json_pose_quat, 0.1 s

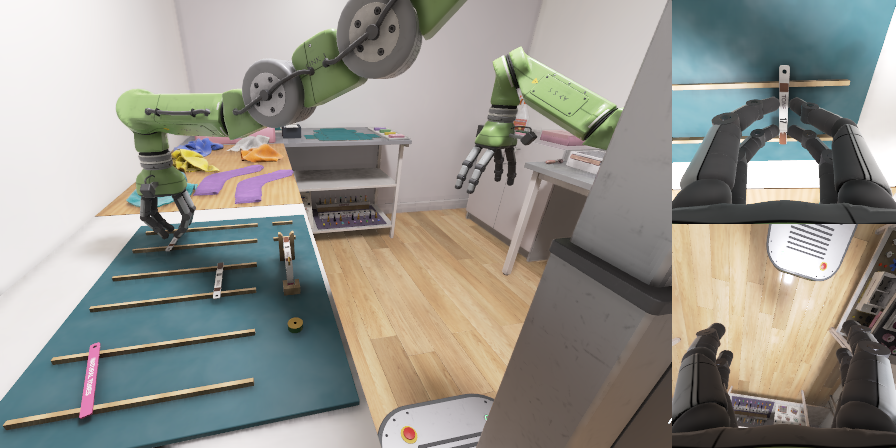R 332 -71 136, 0 0 -100, -28 96 0, 126, tips 18 -74 147, 18 74 147, -18 74 147, -18 -74 147. L 369 694 44, 0 0 -100, 3 100 0, 10, tips 18 13 146, 18 -13 147, -18 -13 147, -18 13 147. Base. Camera -317 451 370, 88 -18 -44, -19 -98 2
{"right": {"position": [0.332, -0.071, 0.136], "rotation": [0.001, 0.141, -0.990, -0.001], "gripper": 0.126, "thumb": [0.018, -0.074, 0.147], "index": [0.018, 0.074, 0.147], "middle": [-0.018, 0.074, 0.147], "ring": [-0.018, -0.074, 0.147]}, "left": {"position": [0.369, 0.694, 0.044], "rotation": [0.000, 0.017, 1.000, -0.002], "gripper": 0.010, "thumb": [0.018, 0.013, 0.146], "index": [0.018, -0.013, 0.147], "middle": [-0.018, -0.013, 0.147], "ring": [-0.018, 0.013, 0.147]}, "base": [0.000, 0.000, 0.000]}

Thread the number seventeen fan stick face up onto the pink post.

{"right": {"position": [0.332, -0.070, 0.136]}, "left": {"position": [0.369, 0.693, 0.041], "thumb": [0.018, 0.013, 0.147], "ring": [-0.018, 0.012, 0.147]}, "base": [0.000, 0.000, -0.001]}
